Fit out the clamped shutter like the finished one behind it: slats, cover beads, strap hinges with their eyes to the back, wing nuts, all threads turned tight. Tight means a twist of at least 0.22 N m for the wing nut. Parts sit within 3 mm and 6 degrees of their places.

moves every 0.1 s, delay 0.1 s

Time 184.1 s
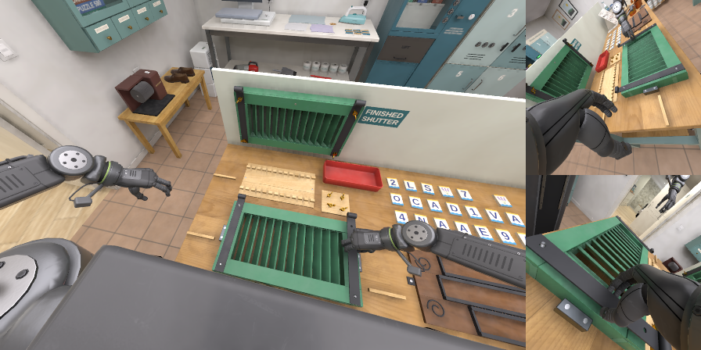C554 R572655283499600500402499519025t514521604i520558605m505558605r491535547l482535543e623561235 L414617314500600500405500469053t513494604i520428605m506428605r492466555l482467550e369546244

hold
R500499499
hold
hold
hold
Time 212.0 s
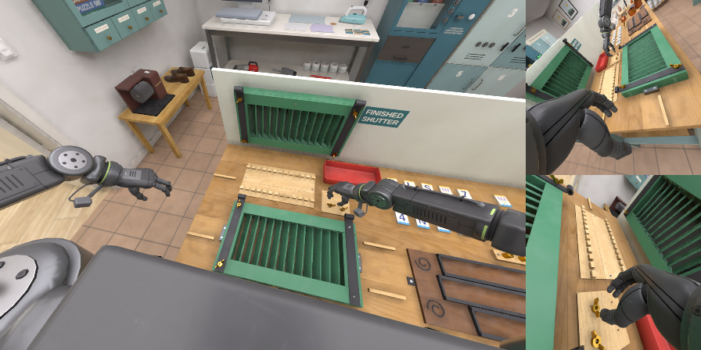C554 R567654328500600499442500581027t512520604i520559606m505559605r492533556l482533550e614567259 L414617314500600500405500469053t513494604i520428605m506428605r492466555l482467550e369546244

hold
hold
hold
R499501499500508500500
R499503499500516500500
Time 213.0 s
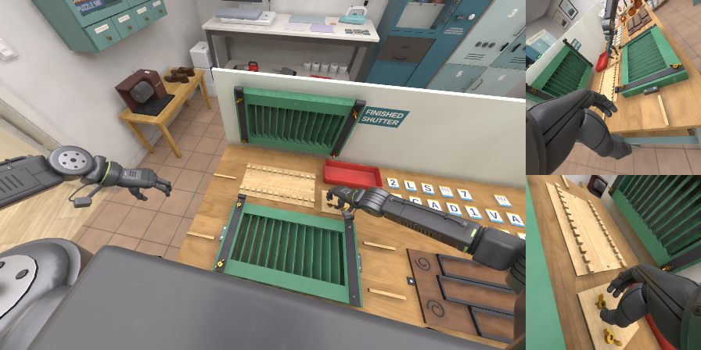C554 R567659328500600499467501594027t512520604i520559606m505559605r492533556l482533550e613578253 L414617314500600500405500469053t513494604i520428605m506428605r492466555l482467550e369546244

R500518499
R501514499
hold
R500502499
hold
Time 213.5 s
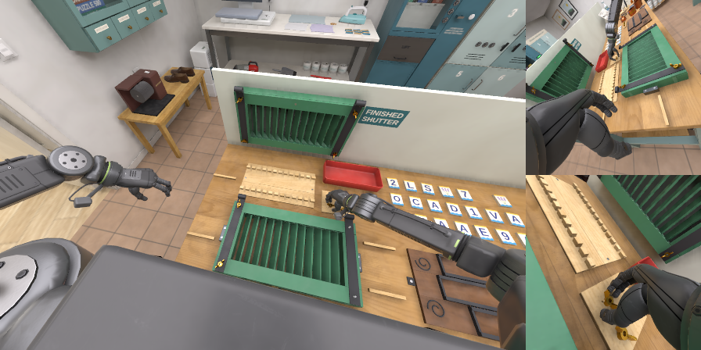C554 R567665328500600500479500598027t512520604i520559605m505559605r492533556l482533550e610584252 L414617314500600500405500469053t513494604i520428605m506428605r492466555l482467550e369546244

hold
Rt500504500i500494500m500495500
hold
Rm500495500
Rt500503500i500493499m500495500
Rt500503500i500494499m500495500
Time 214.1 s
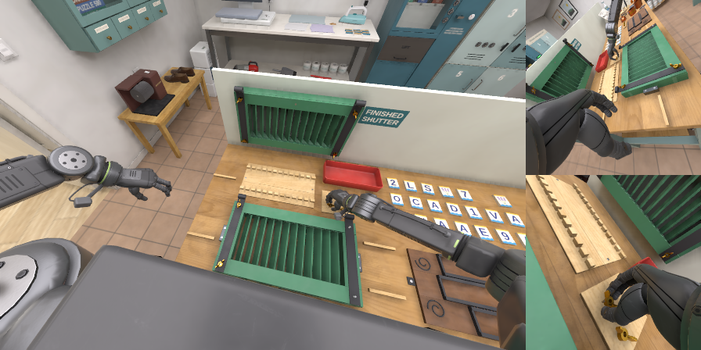C554 R567665328500600500479500598019t513523604i520555606m505554605r492533556l482533550e611584252 L414617314500600500405500469053t513494604i520428605m506428605r492466555l482467550e369546244

Rt500503500i500494500m500495500
Rt500503500i500495500m500495500
Rt500504500i500496500m500495500
Rt500499500i500494500m500495500
Rt500502499i499499499m500499499
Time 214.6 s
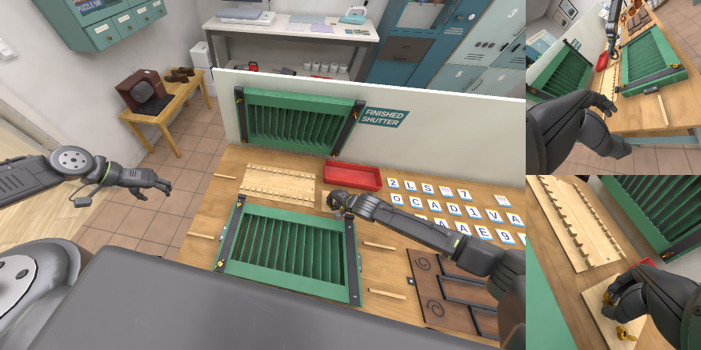C554 R567665328500600500479500598010t513525605i520548606m505548606r492533556l482533550e611584252 L414617314500600500405500469053t513494604i520428605m506428605r492466555l482467550e369546244

Rt501507498i499498499m500498498r500500499l500500499
Rt501512497i499497498m500497498r500500497l501500498
Rm500496498
Ri499495498l501500498
Rm499495498r500500498l500500498
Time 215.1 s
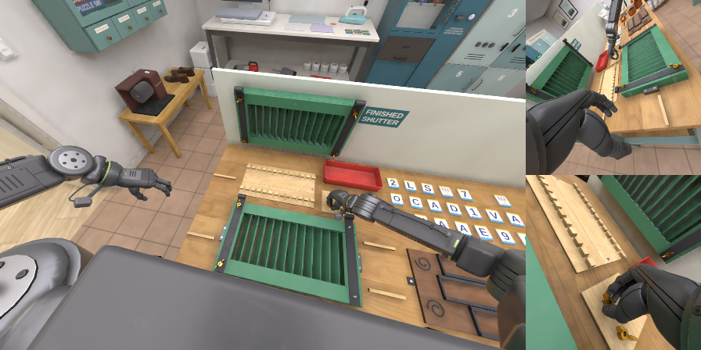C554 R567665328500600500479500598008t512527604i520547605m506548605r492533553l483533548e610584252 L414617314500600500405500469053t513494604i520428605m506428605r492466555l482467550e369546244

Rr500500498l500500498
hold
Rm500495498r500500498l500500498
R500494499
R500484499r500500498l500501498
R501469499t501507498i499496499m500496498r500501498
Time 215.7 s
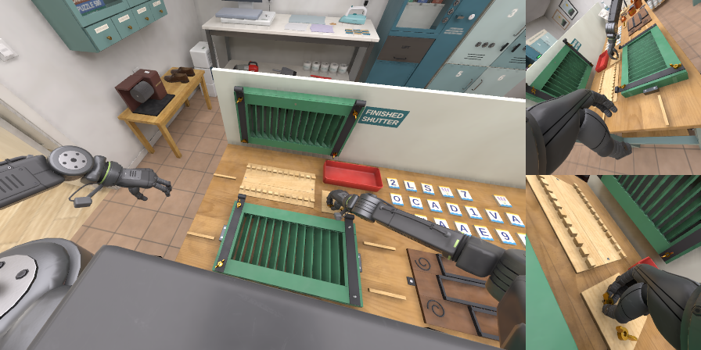C554 R567665328500600500479500598008t512527604i520547605m505548605r492533550l482533545e611584252 L414617314500600500405500469053t513494604i520428605m506428605r492466555l482467550e369546244

R501456498500499500500t501506498i499497499
R502454493500495500500l500501499
R505462485500488500500t501508498r499501499
R507476479500482500500t501509498i499496499
R509488476500478500500e514472487
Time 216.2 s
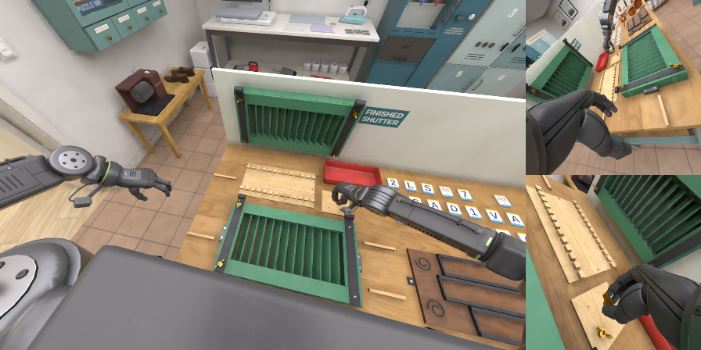C554 R568649326500600500473500596008t512526604i520547605m505548605r492534548l482535544e616575249 L414617314500600500405500469053t513494604i520428605m506428605r492466555l482467550e369546244

R509495475500477500500r500501499
R509498475500477501500i499495498m500495498
R508499474500477501500r500501499
R508500474500477500500
R508500475500477500500
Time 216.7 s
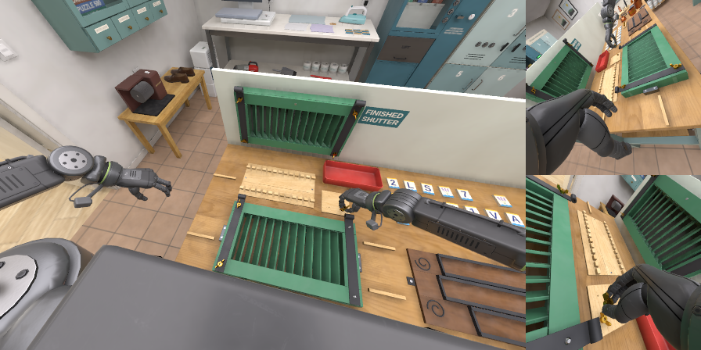C554 R571646315500600501443500582008t512527604i519547605m506548605r492536547l482535543e621565243 L414617314500600500405500469053t513494604i520428605m506428605r492466555l482467550e369546244

R509500475500477500500
R509501475499477500500
R508503475499477500500
R506509480500482500500
R504517488500489501500
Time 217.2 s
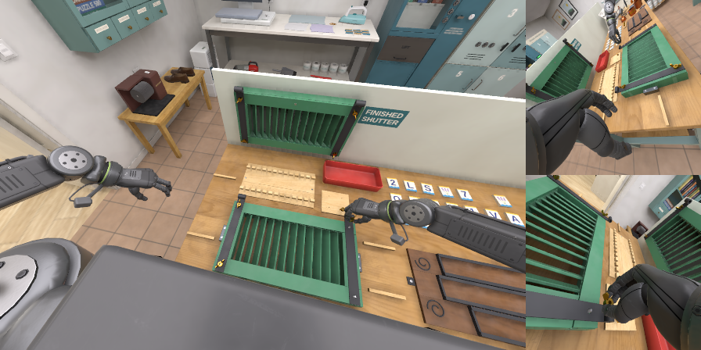C554 R575646305501600500418500558008t512527604i519547605m506548605r492536547l482535543e623561238 L414617314500600500405500469053t513494604i520428605m506428605r492466555l482467550e369546244

R502519495
hold
hold
hold
hold
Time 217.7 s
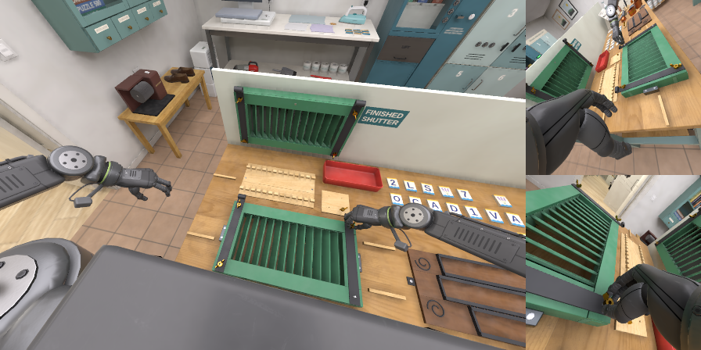C554 R576652302499600500413499550008t512527604i519547605m506548605r492536547l482535543e622564238 L414617314500600500405500469053t513494604i520428605m506428605r492466555l482467550e369546244

R499501500
R498503501
R498504501
R499504500
hold
R500501498
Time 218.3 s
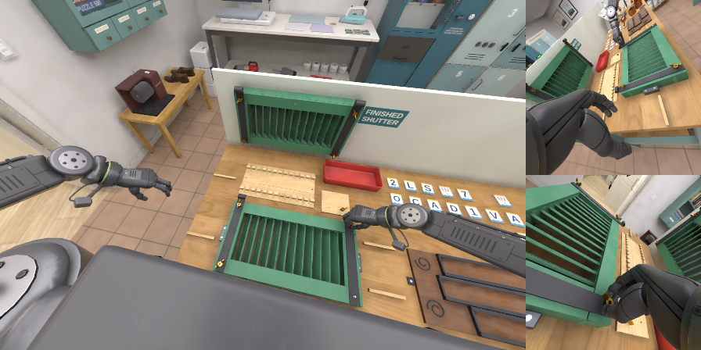C554 R575653302500600500413500550008t512527604i519547605m506548605r492536547l482535543e622565239 L414617314500600500405500469053t513494604i520428605m506428605r492466555l482467550e369546244

R500501497t501510497i500497499m499496498
hold
R500501499500503500500
R500501499500507500500
R500501499500513499500
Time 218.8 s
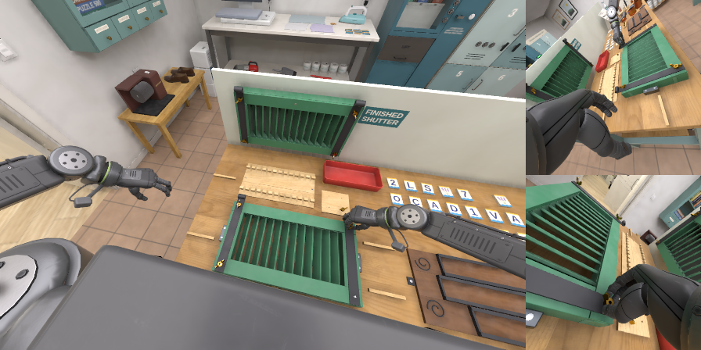C554 R575654302500600500414500551008t512527604i520546605m505548605r492536547l482535543e622565239 L414617314500600500405500469053t513494604i520428605m506428605r492466555l482467550e369546244

R500501499500518499500
R500501499500521500500
R499500500500522500500
R499499500500521501500
R500497500501518501500
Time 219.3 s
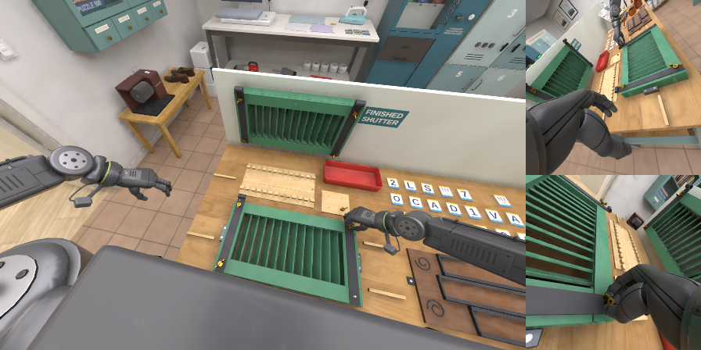C554 R575654302501600500429501571008t511527604i520546605m505549605r492536547l482535543e623564238 L414617314500600500405500469053t513494604i520428605m506428605r492466555l482467550e369546244

R500494500501512500500
R500493500t503506498i500501500
R500494500i499500500m500495498
R501496499500501500500t502507498i500499500m500495498
Rt500501500i500499500m500499500r500500501
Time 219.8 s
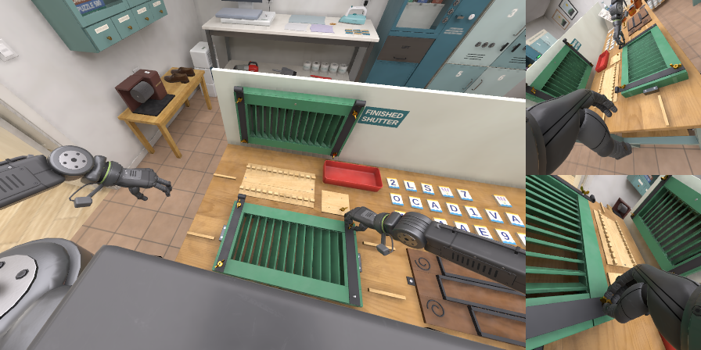C554 R575652303500600500442500582003t514530603i520546605m505546604r492536547l482535543e623565234 L414617314500600500405500469053t513494604i520428605m506428605r492466555l482467550e369546244

Rt499499501r500500502l500499501
Rr500499503l500499502
R500500499t499500500
Rm500498499
Ri500501499m500499499
Rt500495500i500506500m500505500r500500502l500500501
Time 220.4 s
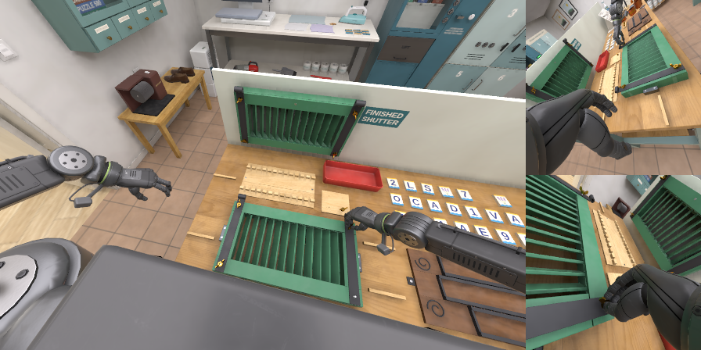C554 R575652302500600500443500582002t513531603i520545605m505547605r492535550l482534545e623565234 L414617314500600500405500469053t513494604i520428605m506428605r492466555l482467550e369546244

Rt500490501i500512501m501510500l500500503
Rt500489501i500513501m500512501l500499503
Rr500500502l500500502
Rl500500501
Rr500500502l501500501
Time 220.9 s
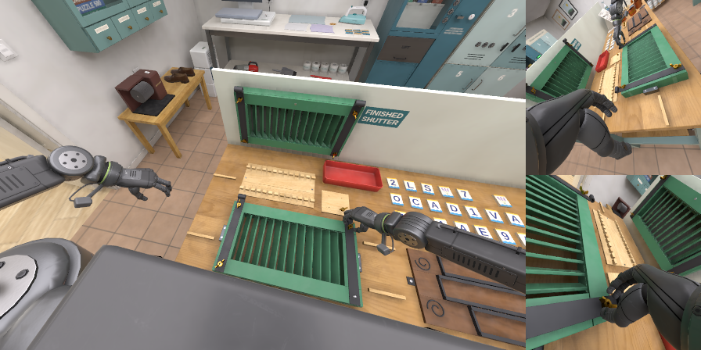C554 R575652302500600500443500582025t513521604i520558605m505558605r492535553l481533548e623565234 L414617314500600500405500469053t513494604i520428605m506428605r492466555l482467550e369546244

Rl501499502
R500493500l501500501
R501483502r500500501l500500501
R503480515500497500500r500499501e501488509
R506486535500494500500
R508498551500492500500
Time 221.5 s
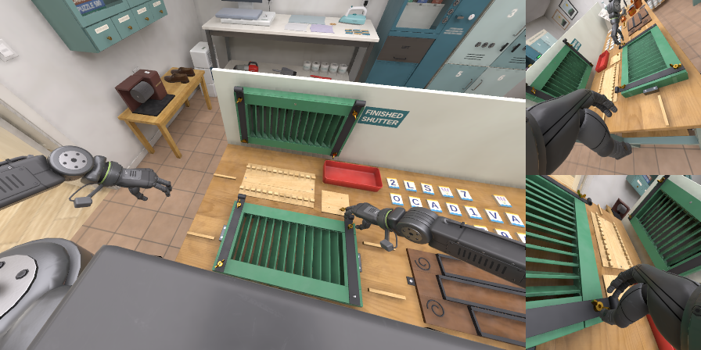C554 R576648305500600500441500581027t513519604i520559605m505559605r492534555l482533550e623563234 L414617314500600500405500469053t513494604i520428605m506428605r492466555l482467550e369546245

R510509555501492500500
R508520544501494500500
R505529525
R502528508
R501518500
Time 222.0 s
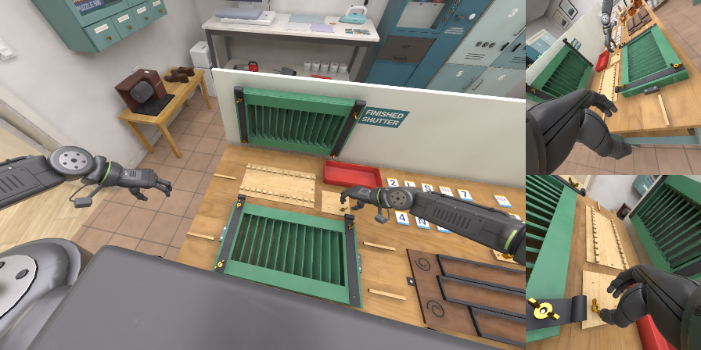C554 R579655323500600500434500575027t513519604i520559605m505559605r492534555l482533550e618567250 L414617314500600500405500469053t513494604i520428605m506428605r492466555l482467550e369546244

hold
hold
R500500499
hold
R500504498500499500500
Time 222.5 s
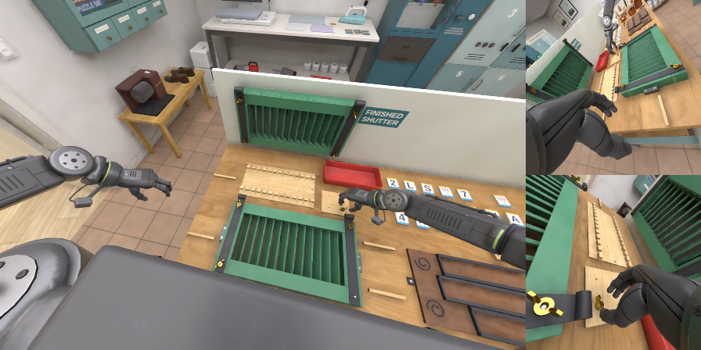C554 R579658324500600500434500575027t513519604i520559605m505559605r492534555l482533550e617570252 L414617314500600500405500469053t513494604i520428605m506428605r492466555l482467550e369546244

R500512498
R500518498
R500520499500499500500
R499516499
R500509499
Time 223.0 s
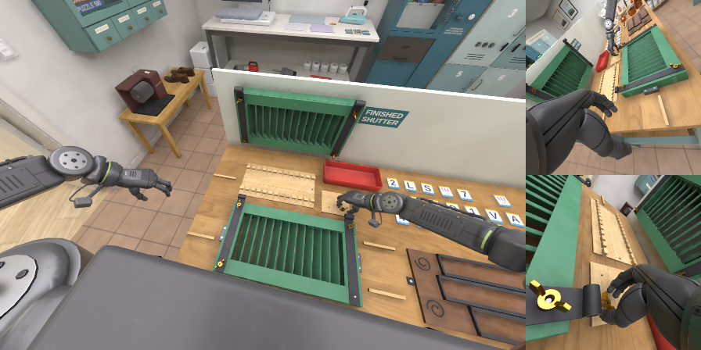C554 R579664323500600500433500574027t513519604i520559605m505559605r492534555l482533550e615573252 L414617314500600500405500469053t513494604i520428605m506428605r492466555l482467550e369546244

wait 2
Rm501500500
hold
Rt500504500i500496500m500495500
hold
Rt500504500i500496500m500495500
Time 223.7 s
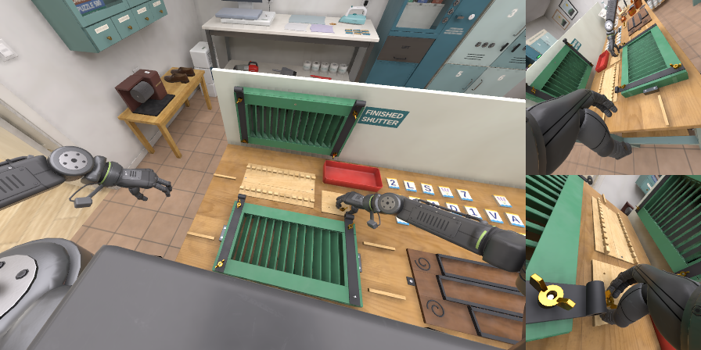C554 R579665324500600500433500574024t513521604i520557605m505557605r492534555l482533550e614575253 L414617314500600500405500469053t513494604i520428605m506428605r492466555l482467550e369546244

Rt500504500i500495500m500495500
Rm500495500
Rt500504500i500495500m500495500
Rt500504500i500495500m500495500
Rt500504500i500495500m500499500
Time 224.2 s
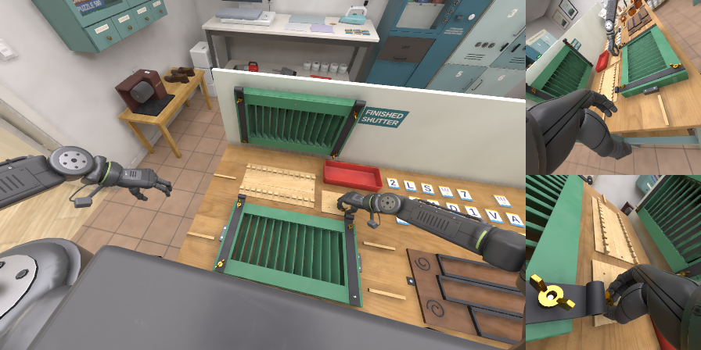C554 R579665324500600500433500574013t513526604i520552605m505550606r492534555l482533550e614575253 L414617314500600500405500469053t513494604i520428605m506428605r492466555l482467550e369546244

Rt500499500i500497500m500499500
Rt500504499i499498499m500497499
Rt501509497i499497498m500495497r500500498l501500498
Ri499496498
Rt501509497i499495498m500494497r500500497
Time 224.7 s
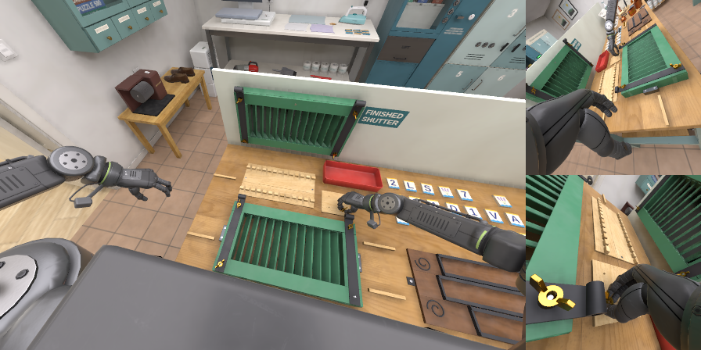C554 R579665324500600500433500574009t513528604i520549605m505548605r492534554l482533549e614575253 L414617314500600500405500469053t513494604i520428605m506428605r492466555l482467550e369546244

Rl501500498
Rt500508498m499495498r500500498
Rr500500498l500500498
Rr500500498l500500498
hold
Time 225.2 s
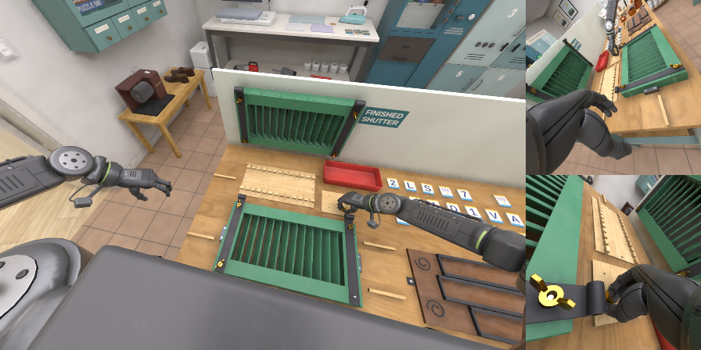C554 R579665323500600500433500574008t513529604i519549605m505548605r492534551l483533546e614575253 L414617314500600500405500469053t513494604i520428605m506428605r492466555l482467550e369546244

R500494499r500500498l500500498
R500484499e505487500
R500468498e510477497
R500452496500498500500r500501498l500501499e514469491
R498451487500494501500e515472482
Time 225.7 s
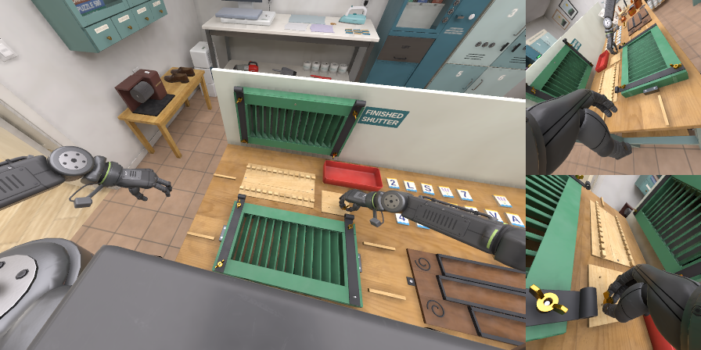C554 R579658323500600500433500574008t512528604i519549605m505548605r492533549l482533544e616571252 L414617314500600500405500469053t513494604i520428605m506428605r492466555l482467550e369546244

R496462475500487501500e513480478
R493478464500481501500
R492490459500477500500
R492496457499476500500m500495499r499501499l500501499
R492499457499475500500
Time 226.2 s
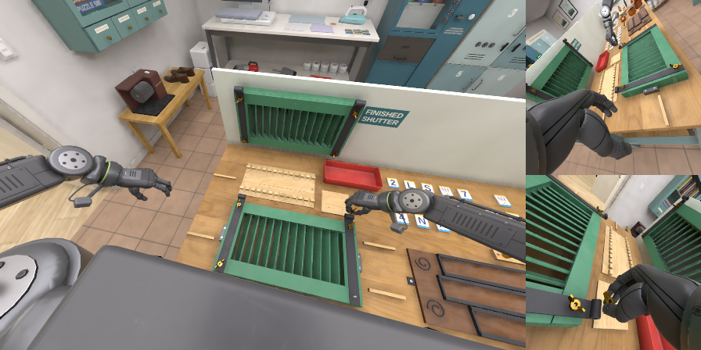C554 R576646311500600501418500557008t512528604i519549605m505548605r492534548l482534543e621563243 L414617314500600500405500469053t513494604i520428605m506428605r492466555l482467550e369546244

R491500457499475500500
R492500457500476501500
R492500457500476501500
R492500456499476501500
R492500456499476500500
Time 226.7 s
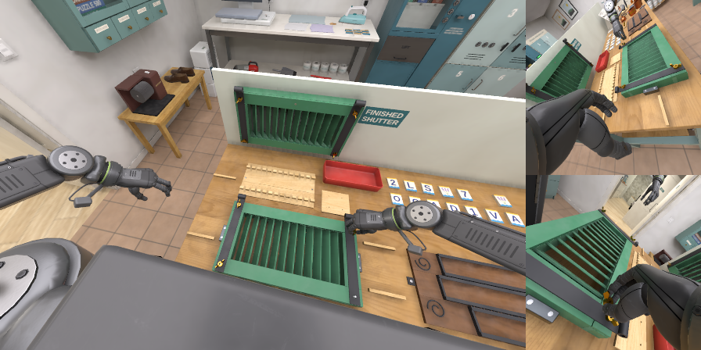C554 R573646293500600501403500524008t512528604i519549605m505548606r491535547l482535543e623562235 L414617314500600500405500469053t513494604i520428605m506428605r492466555l482467550e369546244

R492500456499476500500
R492500457500476500500
R492500457500475500500
R492500457500475500500e501495493
R492500457499476500500
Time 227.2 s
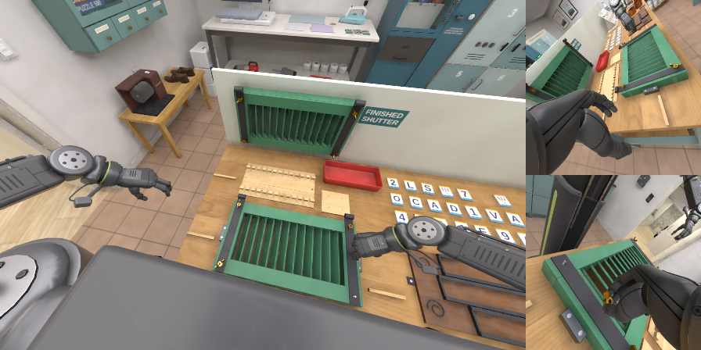C554 R569646275500600501401500488008t512528604i519549605m505548606r491535547l482535543e624561228 L414617314500600500405500469053t513494604i520428605m506428605r492466555l482467550e369546244

R492500457499476500500
R492500457499476500500
R492501457500477500500
R492502458500477500500
R493508466500481500500
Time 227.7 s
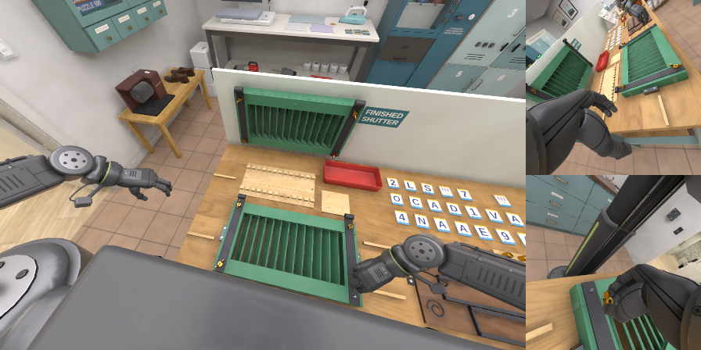C554 R566646256500600501411501454008t512528604i519549605m505548606r491535547l482535543e625560225 L414617314500600500405500469053t513494604i520428605m506428605r492466555l482467550e369546244

R496517479
R499519492
R500513498
hold
Ri500496499m500495497r500501500
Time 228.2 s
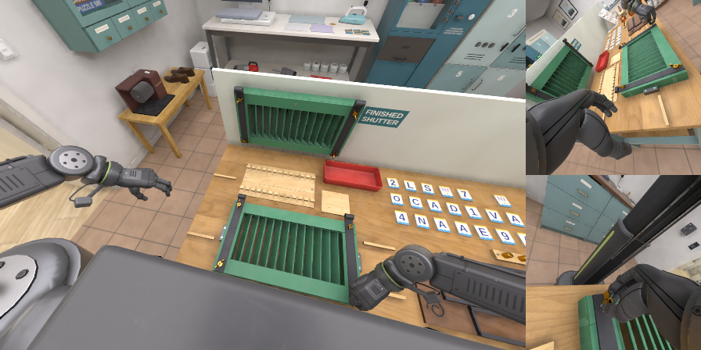C554 R565652249500600500418500442008t512528604i519549605m505548606r491535547l482535543e624562226 L414617314500600500405500469053t513494604i520428605m506428605r492466555l482467550e369546244

hold
hold
R500501500
R500503500
R500504500
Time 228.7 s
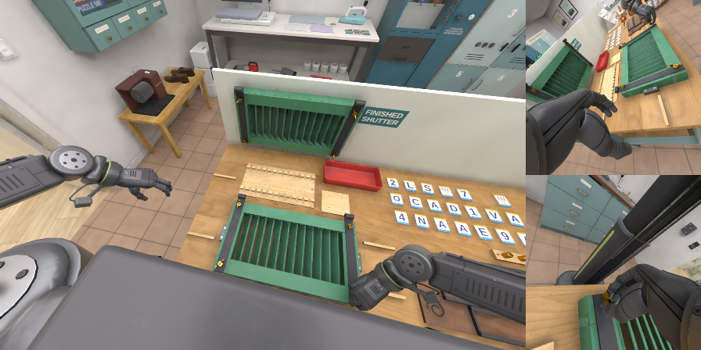C554 R564652250500600500418500442008t512528604i520549605m505548605r491536547l482535543e624562226 L414617314500600500405500469053t513494604i520428605m506428605r492466555l482467550e369546245

R500504499
R501503499
hold
R502501499
hold
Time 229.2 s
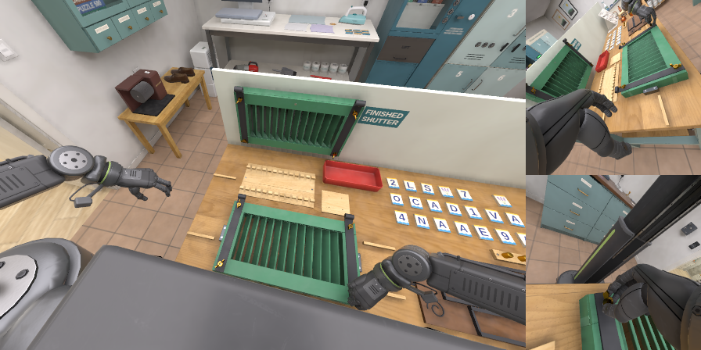C554 R565654250500600500418500442008t512528604i520548605m505548605r491536547l482535543e624563227 L414617314500600500405500469053t513494604i520428605m506428605r492466555l482467550e369546244

R501501499500503500500
R500502499500506500500
R500502499500513500500
R500501498500518500500
R500501498500521501500
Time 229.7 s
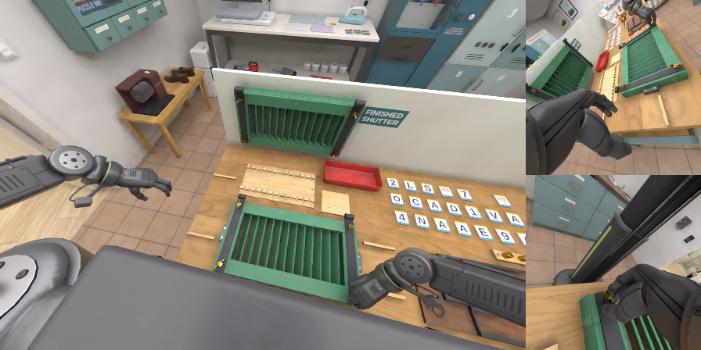C554 R565654250500600500413500451007t512528604i520548605m505548605r491536547l482535543e624563226 L414617314500600500405500469053t513494604i520428605m506428605r492466555l482467550e369546244

R500500499500522501500t502509497i499498499
R500499499500521500500
R500497499500519500500
R500495499500512500500
R500493499
